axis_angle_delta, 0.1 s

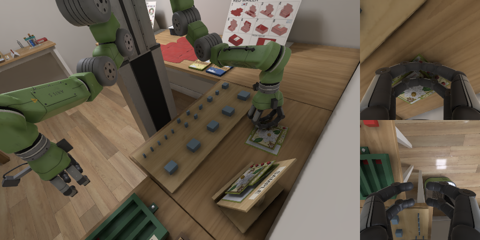R 300 -515 910, 0 3 -100, -100 -1 0, 22, tips 18 -19 131, 18 19 130, -18 19 131, -18 -19 130. L 567 63 806, 8 -6 -99, 61 79 0, 0, tips 18 7 129, 18 -5 129, -18 -5 131, -18 6 131. Base. Camera 731 -429 1312, -60 43 -67, 70 69 -18

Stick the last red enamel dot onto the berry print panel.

right position: 0.0 0.0 0.0; gripper: 2.2; thumb: 0.0 -0.1 0.0; index: 0.0 0.0 0.0; middle: 0.0 0.0 -0.1; ring: 0.0 0.0 0.0
left position: 0.0 0.0 0.1; rotation: -0.89 -0.43 -0.14 0.2; thumb: 0.0 -0.4 -0.1; index: 0.0 0.6 -0.2; middle: 0.0 0.7 -0.4; ring: 0.0 -0.7 -0.4
base: 0.0 0.0 0.0
